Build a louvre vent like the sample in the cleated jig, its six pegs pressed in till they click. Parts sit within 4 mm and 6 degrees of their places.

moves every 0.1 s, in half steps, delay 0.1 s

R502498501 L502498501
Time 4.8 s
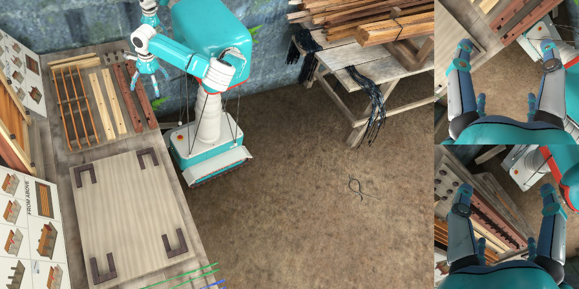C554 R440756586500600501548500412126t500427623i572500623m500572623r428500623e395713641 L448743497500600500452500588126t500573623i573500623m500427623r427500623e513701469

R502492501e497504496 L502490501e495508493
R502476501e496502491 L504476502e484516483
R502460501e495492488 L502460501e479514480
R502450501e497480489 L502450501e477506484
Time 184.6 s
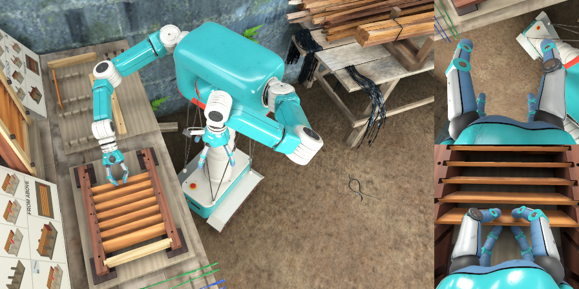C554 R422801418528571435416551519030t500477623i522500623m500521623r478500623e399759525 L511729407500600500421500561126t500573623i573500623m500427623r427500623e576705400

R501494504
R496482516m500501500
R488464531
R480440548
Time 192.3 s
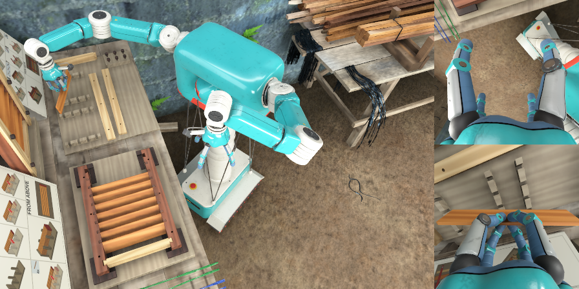C554 R347781521518598501432513427008t500490624i511500622m500511623r489500624e388732572 L511729407501600500421500561126t500573623i573500623m500427623r427500623e576705400

R576502411497542479500
R576500413495542479500
R573502415494540481500
R573502415492540481500t500510494m499487493
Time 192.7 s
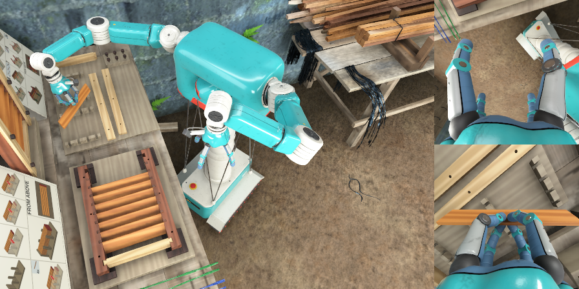C554 R364782501531595492416523451008t500490624i511500622m500511623r489500624e387736566 L511729407501600500421500561126t500573623i573500623m500427623r427500623e576705400

R573502415490540481500e500518484
R576502413488542482500e500512488
R576502413488542482500e500514486
R575500415488540484500e500520482
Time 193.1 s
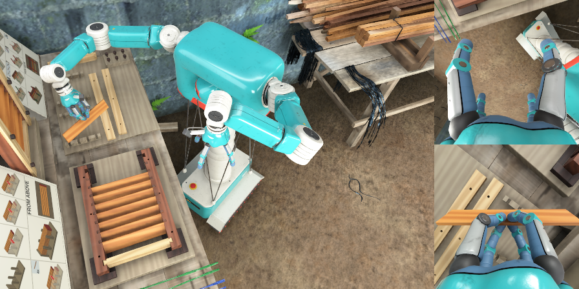C554 R380783482538589475409532476008t500490623i511500622m500511623r489500624e387739562 L511729407500600500421500561126t500573623i573500623m500427623r427500623e576705400

R575500415486540486500
R575502415483542488500
R575504415483542488500
R575504415483540488500
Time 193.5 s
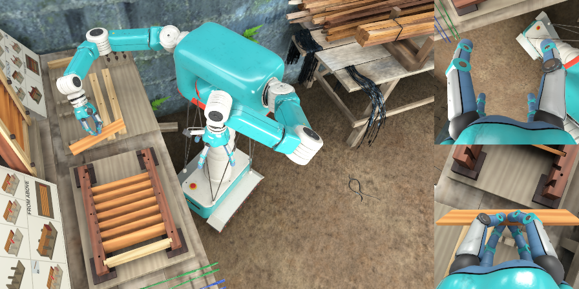C554 R396784463537582455409541500008t500490623i511500622m500511623r489500624e387744558 L511729407500600500421500561126t500573623i573500623m500427623r427500623e576705400

R575504415483540490500i489499494m499487494r514499493
R564506425485532492500i489499494m499487494r514499493
R550510440489524495500i489499494m499487493r514499492
R529516459494514497500i489499494m499487493
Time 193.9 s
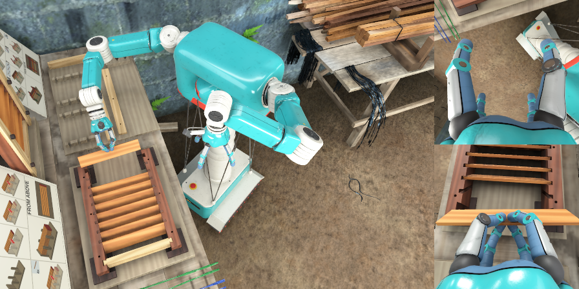C554 R411785444528573438415549519008t500490623i511500622m500511623r489500624e388749549 L511729407500600500421500561126t500573623i573500623m500427623r427500623e576705400

R515514478i489499494m499487493
R505508491i489499494m499487493r514499493
Ri489499494m498487493r514499493
Ri489499494m498487493r514499493
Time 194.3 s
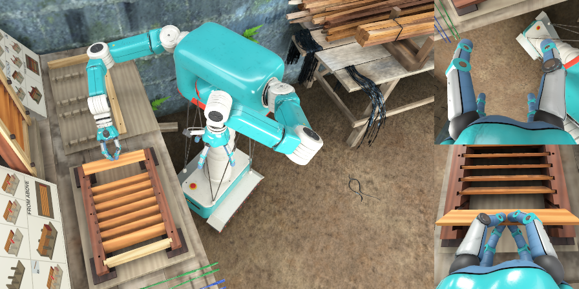C554 R415789438525571434417550523008t500490623i511500622m500511623r489500624e390752544 L511729407500600500421500561126t500573623i573500623m500427623r427500623e576705400

R500498502i489499494m498487493r514499492
Ri489499494m498487493r514499492
Ri489499494m498487493r514499492
Ri489499494m498487493r514499493
Ri489499494m498487493r514499493
Ri489499494m498487493r514499493
Ri489499494m498487493r514499492
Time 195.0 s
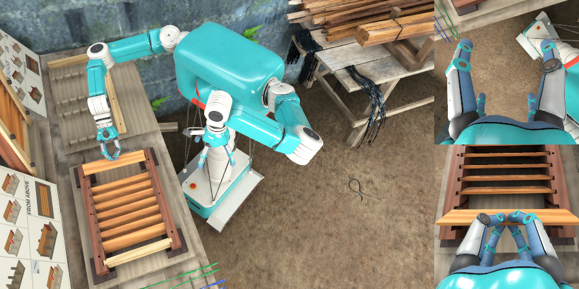C554 R415789438525571434417550523008t500490623i511500622m500511623r489500624e390752544 L511729407500600500421500561126t500573623i573500623m500427623r427500623e576705400

Ri489499494m498487493r514499492
R502496498502498498500i489499494m498487493r514499492
R502498496504498497500i489499494m498487493r514499492
R505500495504498497500i489499494m498487493r514499492
R505504495i489499494m498487493r514499493
